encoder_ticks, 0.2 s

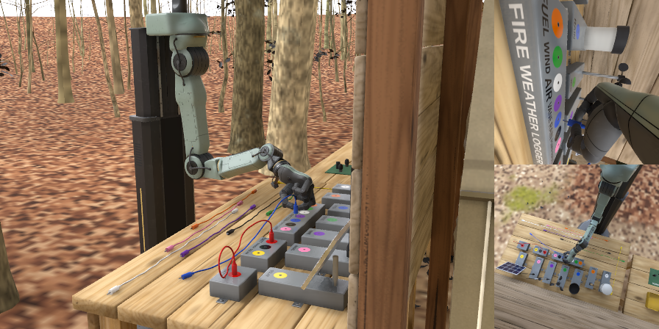R joints -10 -1 111 -33 -52 -34, 637 -33 86, 43 -73 -54, 87 50 1, 1, tips 22 41 129, 25 67 131, 8 54 75, -14 52 67. Torso joints 638. Base. Camera 1702 -1325 625, -69 69 -23, 71 70 -2
1933,2034,3309,1673,1455,1660,1,22,41,129,25,67,131,8,54,75,-14,52,67,638,0,0,2048

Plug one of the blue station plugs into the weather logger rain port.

1931,2034,3300,1660,1460,1669,0,23,46,127,26,62,128,8,54,76,-14,52,67,638,0,0,2048
